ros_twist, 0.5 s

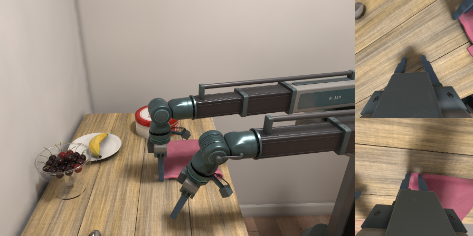R 613 -538 875, -1 -1 -100, -71 -71 1, 22. L 704 -379 893, 16 -34 -93, -94 -34 -4, 40. Camera 1157 42 1499, -65 -61 -46, -68 73 0

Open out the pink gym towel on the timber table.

right_twist: {linear: {x: -0.004, y: -0.002, z: 0.000}, angular: {x: 0.05, y: -0.09, z: 0.00}}
right_gripper: {position: 0.000}
left_twist: {linear: {x: -0.007, y: -0.011, z: -0.001}, angular: {x: 0.01, y: 0.00, z: 0.05}}
left_gripper: {position: 0.040}
